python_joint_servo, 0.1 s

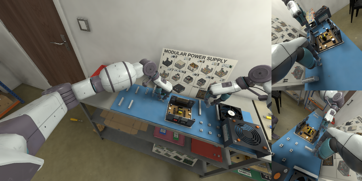R joints 56 55 -45 93 98 -76 -62, 644 -304 953, 0 1 -100, 8 100 1, 0, tips 22 45 153, 24 74 154, 9 56 78. L joints 65 30 -64 92 78 -63 -37, 657 -30 900, 2 -1 -100, -7 100 -1, 0, tips 21 -45 153, 24 -70 155, 9 -56 78. Torso joints 541. Base. Head 14 48. Camera 141 19 1517, 64 16 -75, 25 -97 0
right.servo_j([0.982, 0.963, -0.788, 1.618, 1.712, -1.319, -1.081])
right.gripper.move(0.000)
right.move_thumb(0.022, 0.045, 0.153)
right.move_index(0.024, 0.074, 0.154)
right.move_middle(0.009, 0.056, 0.078)
left.servo_j([1.134, 0.525, -1.111, 1.612, 1.367, -1.106, -0.648])
left.gripper.move(0.000)
left.move_thumb(0.021, -0.045, 0.153)
left.move_index(0.024, -0.070, 0.155)
left.move_middle(0.009, -0.056, 0.078)
torso.move(0.541)
base.move(0.000, 0.000, 0.000)
head.move(0.250, 0.843)

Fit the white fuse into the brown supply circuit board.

right.servo_j([0.982, 0.964, -0.788, 1.620, 1.712, -1.318, -1.080])
right.move_thumb(0.024, 0.054, 0.151)
right.move_index(0.025, 0.066, 0.152)
left.servo_j([1.148, 0.538, -1.102, 1.656, 1.368, -1.128, -0.611])
left.gripper.move(0.001)
left.move_thumb(0.022, -0.057, 0.150)
left.move_index(0.026, -0.057, 0.151)
